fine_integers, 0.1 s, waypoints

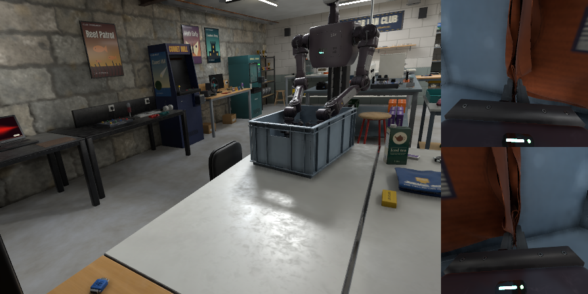R 522 -102 67, 24 -1 -97, 97 -5 24, 6. L 530 114 66, 23 -1 -97, -97 4 -23, 8. Base. Camera 2002 687 589, -70 -65 -30, -66 75 -8
52196,-10243,6676,21403,20409,2434,645,53028,11397,6613,-20526,21459,-2563,797,0,0,0

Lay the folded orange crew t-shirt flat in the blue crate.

52415,-10324,6179,21459,20447,2381,463,53246,11402,6011,-20552,21490,-2520,819,-6,40,-8
